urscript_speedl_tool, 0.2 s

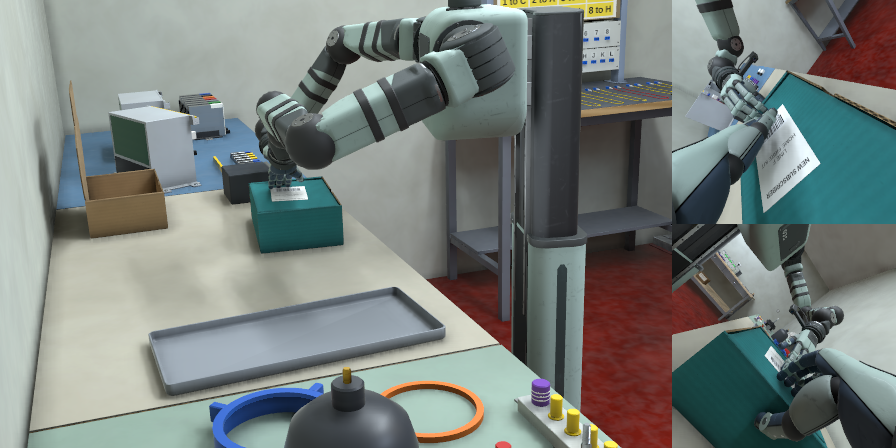R -140 458 1822, 9 84 -53, 15 -54 -83, 44, tips 13 11 104, 18 66 105, 4 69 105, -11 64 102. L -124 465 1683, -1 100 2, 21 2 -98, 26, tips 47 -87 62, 23 -121 81, 3 -130 84, -15 -122 82. Base. Camera 537, -2 29 96, 100 5 0

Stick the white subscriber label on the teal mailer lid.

speedl(in_tool([0.000, 0.000, 0.000, 0.00, 0.00, 0.00]), a=5) # right
rq_move(115) # right
set_thumb([-0.003, -0.008, 0.000]) # right
set_index([0.000, 0.000, 0.000]) # right
set_middle([0.000, 0.005, 0.003]) # right
set_ring([0.005, 0.006, 0.000]) # right
speedl(in_tool([0.000, 0.000, 0.000, 0.00, 0.00, 0.00]), a=5) # left
rq_move(178) # left
set_thumb([0.000, 0.000, 0.000]) # left
set_index([0.000, 0.000, 0.000]) # left
set_middle([-0.001, 0.003, 0.005]) # left
set_ring([0.000, 0.000, 0.000]) # left
set_base([0.000, 0.000, 0.00])
